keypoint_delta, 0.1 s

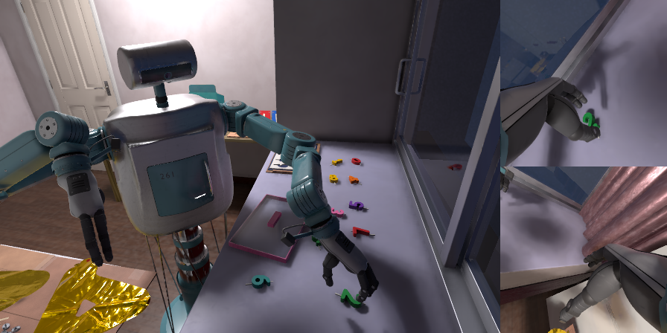R -315 376 457, 0 100 0, 44 0 -90, 96, tips 15 -12 123, 21 106 124, 4 106 125. L 174 560 466, 0 100 0, -82 0 57, 55, tips 15 -12 125, 21 -82 126, 4 -82 125. Base. Camera 622, -3 46 89, 100 7 0

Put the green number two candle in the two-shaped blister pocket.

R500500500 L519515511498499497500499501t500500500i500500500m500500500 B500500500
